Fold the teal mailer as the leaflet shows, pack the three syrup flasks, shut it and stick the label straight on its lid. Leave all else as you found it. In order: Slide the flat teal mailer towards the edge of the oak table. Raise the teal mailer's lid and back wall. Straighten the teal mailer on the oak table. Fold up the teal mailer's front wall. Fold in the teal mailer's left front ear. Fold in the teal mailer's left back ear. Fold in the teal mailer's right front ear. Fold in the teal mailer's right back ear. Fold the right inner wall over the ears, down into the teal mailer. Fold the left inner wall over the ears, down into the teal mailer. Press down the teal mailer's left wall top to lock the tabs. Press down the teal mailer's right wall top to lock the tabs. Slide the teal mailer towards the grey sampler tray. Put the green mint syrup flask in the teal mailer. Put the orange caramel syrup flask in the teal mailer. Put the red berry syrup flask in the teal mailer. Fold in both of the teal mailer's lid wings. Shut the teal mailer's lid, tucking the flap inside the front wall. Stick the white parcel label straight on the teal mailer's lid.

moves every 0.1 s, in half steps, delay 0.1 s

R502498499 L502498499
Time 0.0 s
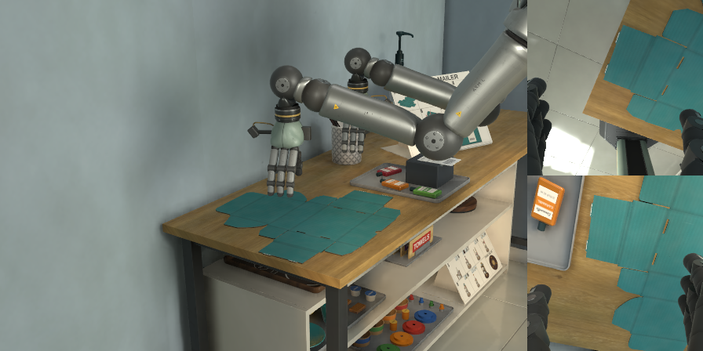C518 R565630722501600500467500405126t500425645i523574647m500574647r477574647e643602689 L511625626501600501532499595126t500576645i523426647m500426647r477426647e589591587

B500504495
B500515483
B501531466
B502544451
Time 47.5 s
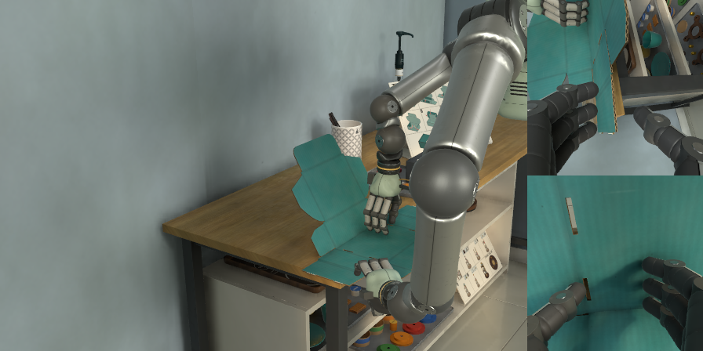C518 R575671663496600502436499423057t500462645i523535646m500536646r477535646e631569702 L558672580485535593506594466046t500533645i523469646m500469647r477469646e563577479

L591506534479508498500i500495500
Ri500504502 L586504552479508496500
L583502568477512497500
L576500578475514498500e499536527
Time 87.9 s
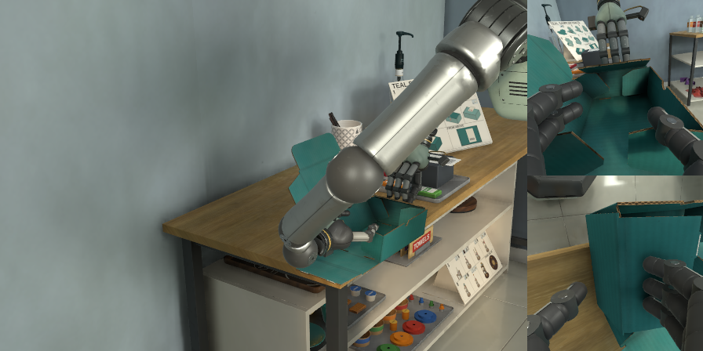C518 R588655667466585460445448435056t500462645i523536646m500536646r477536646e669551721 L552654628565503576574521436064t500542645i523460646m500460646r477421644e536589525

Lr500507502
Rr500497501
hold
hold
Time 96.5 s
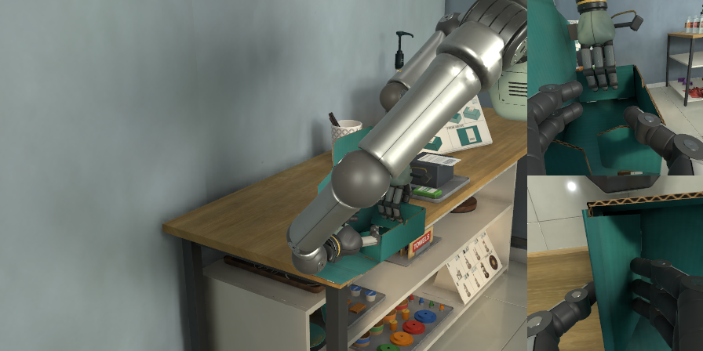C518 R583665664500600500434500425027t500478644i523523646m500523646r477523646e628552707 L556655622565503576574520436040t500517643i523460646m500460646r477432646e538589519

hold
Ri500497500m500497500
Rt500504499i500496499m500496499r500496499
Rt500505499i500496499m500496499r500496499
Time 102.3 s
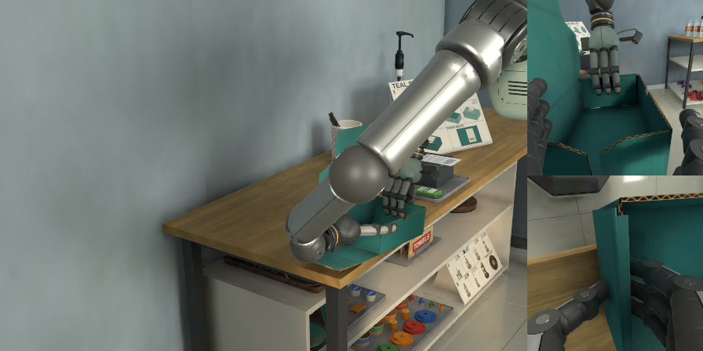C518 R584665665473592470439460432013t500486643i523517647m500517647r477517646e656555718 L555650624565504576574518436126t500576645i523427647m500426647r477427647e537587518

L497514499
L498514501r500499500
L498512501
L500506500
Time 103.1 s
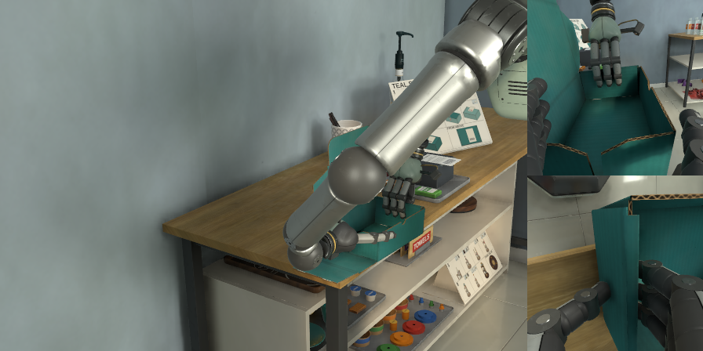C518 R584665665473592470439460432010t500487642i523515646m500515646r477514645e656555718 L554654624565504576574518436126t500576645i523427647m500426647r477425647e537588520

hold
hold
hold
hold
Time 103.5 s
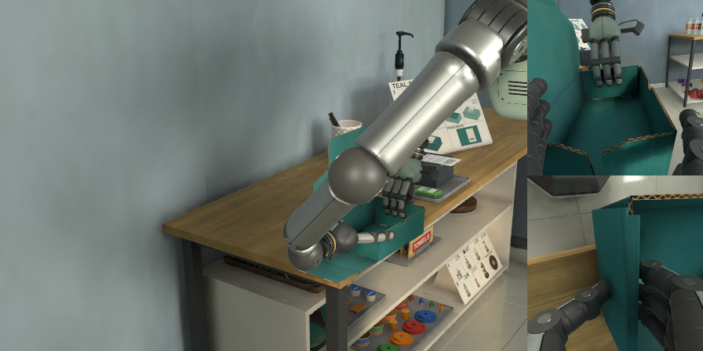C518 R584665665473592470439460432009t500488643i523515646m500515646r477514646e656555718 L554654624565504576574518436126t500576645i523427647m500426647r477426647e537588520

hold
hold
R501498497507500495500
R500498496514500487500
R498498496515500485500t500513495i500488496m500488496r500489496
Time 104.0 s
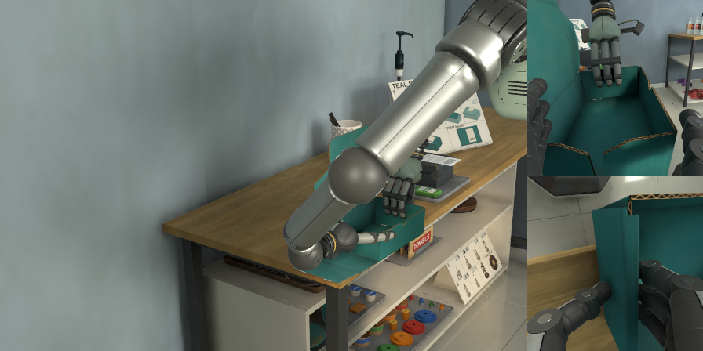C518 R584665665476593473438464430009t500488643i523515645m500514646r477514646e652554717 L554654624565504576574518436126t500576645i523427647m500426647r477426647e537588520

R498498496516500486500
R499498498510500493500
hold
Rt500516493i500491496m500491496r500492496
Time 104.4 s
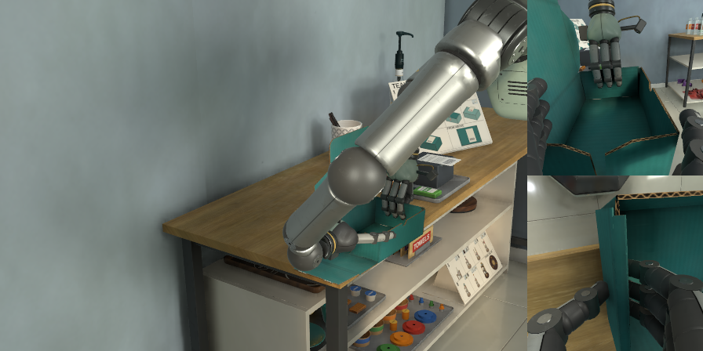C518 R583665665484597482436475428008t500486644i523512645m500512645r477512645e646553715 L554654624565504576574518436126t500576645i523427647m500426647r477426647e537588520

R503498501500500500500
hold
hold
hold
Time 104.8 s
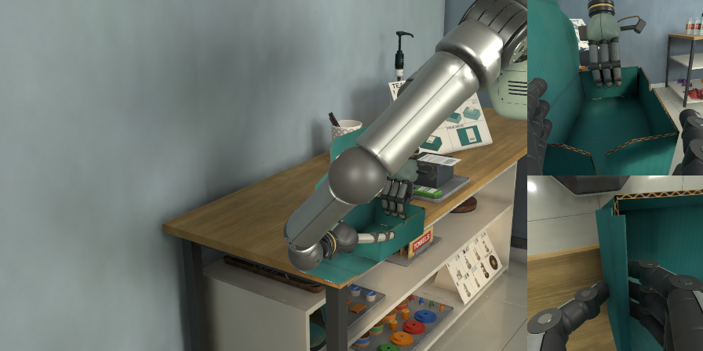C518 R584665665484597482435476428008t500487644i523512645m500512645r477512645e645553715 L554654624565504576574518436126t500576645i523427647m500426647r477426647e537588520

hold
hold
L504486498t500498500i500503500m500502500r500502500
L504472500t500494500i500506500m500506500r500506500
L508468508497500499500t500491500i500509500m500509500r500509500
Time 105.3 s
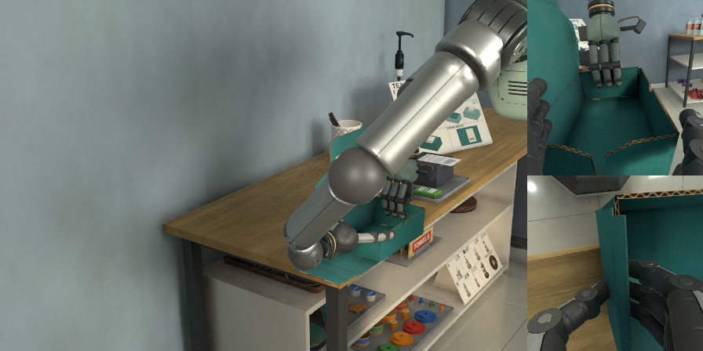C518 R584665665484597482435476428007t500487644i523512645m500512645r477512645e645553715 L554652624565504576574518436126t500574645i523428647m500428647r477428647e537587518

L513470519494500501500t500489500i500510500m500510500r500510500
L525474537488500499500t500490500i500511500m500510500r500510500
L536478552484500498500t500492500i500511500m500511500r500511500
L542480560480500500500t500494500i500510500m500511500r500511500
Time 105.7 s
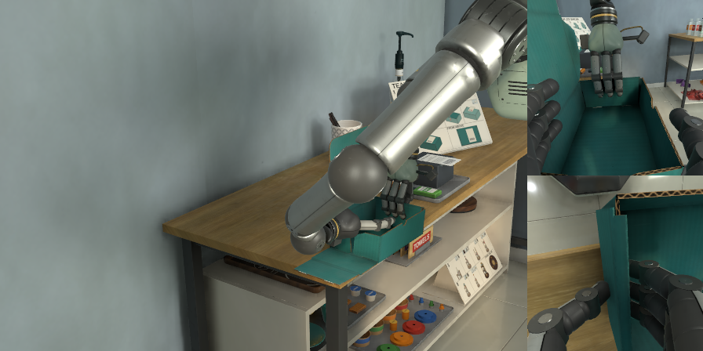C518 R584664665484597482435476428007t500487644i523512645m500512645r477512645e645553715 L558646630565508576574513435104t500563646i523441647m500440647r477440647e537587518

L540478561480500500500t500494500i500505500m500504500r500504500
L542478560479500498500t500494499i500504500m500504500r500504500
L540480561482500499500t500498500i500501500m500500499r500500499e493508538
L543492558489500500500t500498500i500505500m500505500r500504500
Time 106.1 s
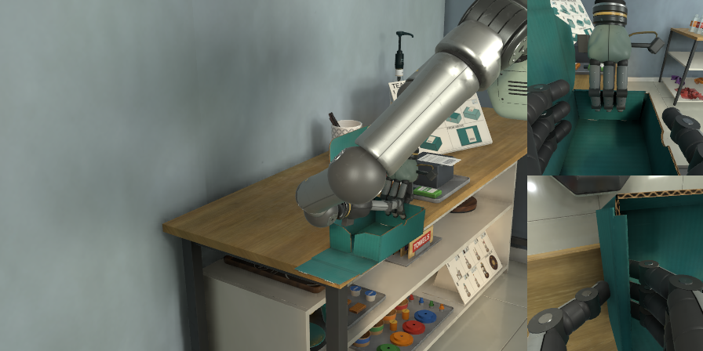C518 R584665665484597482435476428007t500487643i523512645m500512645r477512645e645553715 L567642643565519573574502433090t500556645i523448647m500448647r477448647e536589524

L547506556t500501500i500501500m500501500r500501500
L548512555t500497499m500501500r500501500
Rt500516493i500491497m500491497r500492498 L546512554t500496500i500501500m500502500r500502500
L546510554t500489500i500505500m500506500r500506500
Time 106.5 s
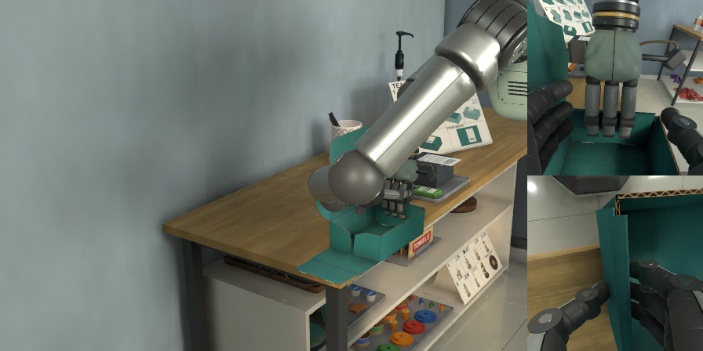C518 R584664665484597482435476428007t500488643i523512645m500512645r477512645e645553715 L576643656565521573574500433087t500555645i523450647m500450647r477449647e539595534

L544510550t500498500i500499500m500499500r500501500
Ri500490497r500491497 L526506530i500498500m500498500r500499500
Lm500497500r500497500
Rt500517492m500490496
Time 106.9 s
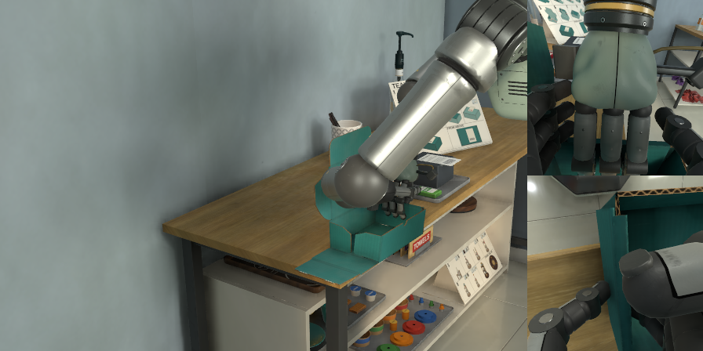C518 R584664665484597482435475428007t500488644i523512646m500512645r477512645e646553715 L584645665565521573574500433083t500551645i523451647m500450647r477451647e542598541

L501498497
hold
hold
Rt500509496i500495498m500495498r500495498 L502506499
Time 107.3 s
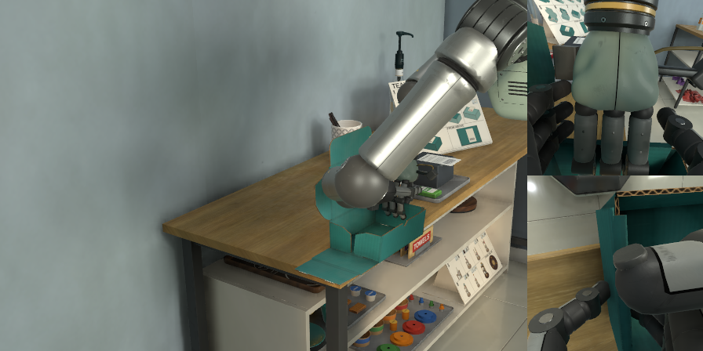C518 R584664665484597482435476428006t500488644i523512646m500512645r477512645e646553715 L584645665565521573574500433084t500552645i523450647m500450647r477450647e542598541

Rt500499500i500500501m500499500r500499500 L501514497
Rt500501500i500499500m500499500r500499500 L501518497
Rt500501500i500499500m500499500r500499500 L501518497
R502500499 L501518497
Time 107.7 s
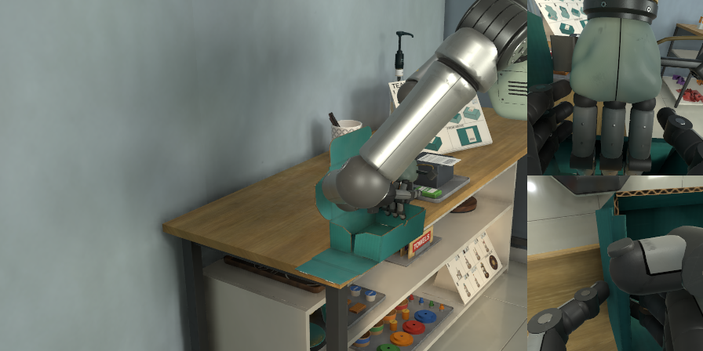C518 R584664665484597482436475428009t500486644i523512646m500512646r477513646e646553715 L584648665565521573574500433084t500552645i523450647m500450647r477450647e543599542

L501518497
hold
Rt500503499 L502516495
Ri500498499m500498499
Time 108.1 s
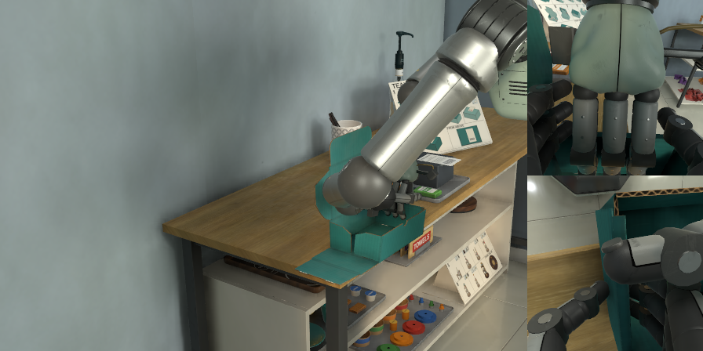C518 R584664665483597482435475428009t500486644i523512646m500513646r477513646e646553715 L584649665565520573574503433084t500552645i523450647m500450647r477451647e543599542

Rt500504499r500498499 Lr500498500
hold
Ri500498499m500498499
Rt500503498i500499499m500499499r500499499 L500510496
Rt500499498i500503499m500503499r500503499 L498496490r500497500e491492495
Rt500494499i500508499m500508499r500508499 L491478484e486486482
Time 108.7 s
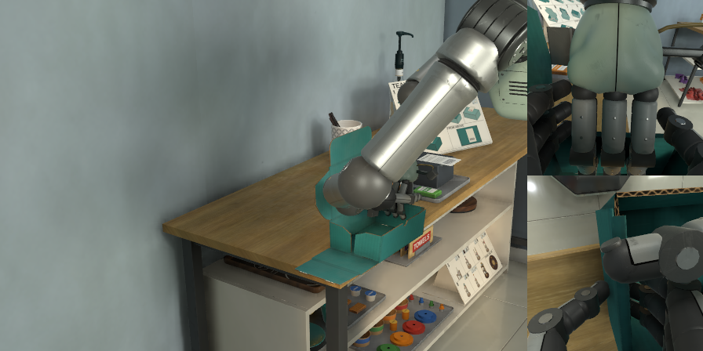C518 R584664665484597482435476428009t500486644i523513646m500513646r477513646e646553715 L584649665565520573574503433084t500552645i523450647m500450647r477450647e542598542

Rt500491500i500509500m500509500r500509500 L480468474e483482471
Rt500492501m500507501r500507501 L469464459r500501500e482478460
Rt500495501i500503501m500503501r500503501 L455472437499500498500e480470445
R502496499m500500501r500500501 L440480419e478462435
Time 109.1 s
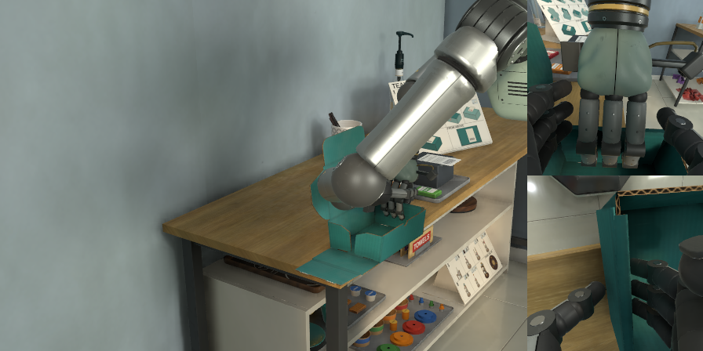C518 R584665665484597482436475428025t500479644i523521646m500521646r477521646e646553715 L578643658565521573575500433084t500552645i523450647m500450647r477449647e538594532

R504484500 L432486414e481458436
R506466504t500499501 L429488413e482456440
R507454506 L429492413e486458447
R507450506 L430496421e487462460
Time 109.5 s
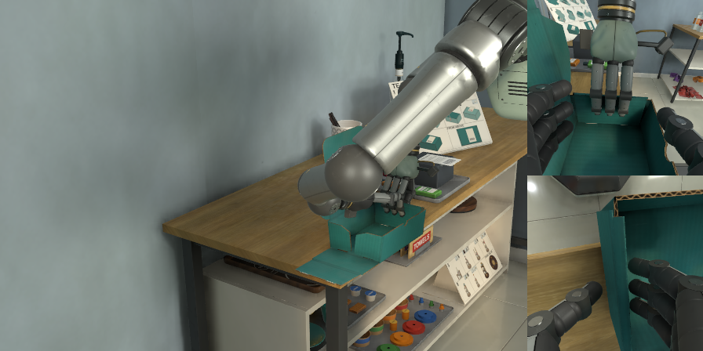C518 R584658666483597482435475428026t500477645i523522646m500521646r477521646e648550717 L561641636565521573575500434084t500552645i523450647m500450647r477449647e535584518

R505452502501500497500 L432498445e486470482
R497456497505500496500 L439498461500500500500e486478498
R477468477512500493500 L459498442e494474476
R458482455519500489500 L479496409e503464446
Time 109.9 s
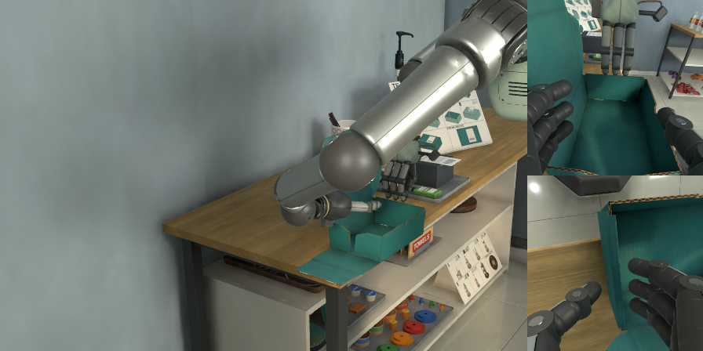C518 R584650666485598484435479427026t500477645i523521646m500521646r477521646e643544716 L548640627565521573575500434084t500552645i523450647m500450647r477449647e532578513

R449494444525500487500 L493500396503502507500
R452506445523500488500e378498422 L497504405509502520500
R465528461517500490500 L506516425514504536500
R482550479511500495500 L514526442517508549500
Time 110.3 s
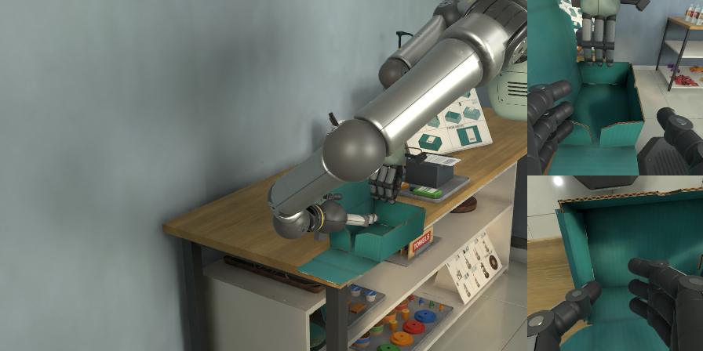C518 R573650654494600500434496425026t500477645i523521646m500521646r477521646e619544702 L546641606563525574574511433084t500552645i523450647m500450647r477449647e535568499

R495566493 L518530453522510560500
R500568500 L518532457524510564500
R504564500 L517536455525510566500
R502554499 L517534453525508566500
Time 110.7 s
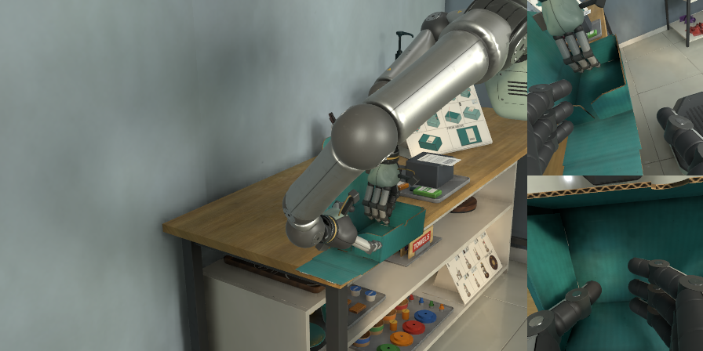C518 R572664653496600503434500425026t500477645i523521646m500521646r477521646e616554697 L549649595553539575555552434084t500552645i523450647m500450647r477449647e538561491

R501544497e494524485 L517538453526508563500
R504534498 L517544453527508560500
R503518501 L518558451527506556500
L514572448530506548500
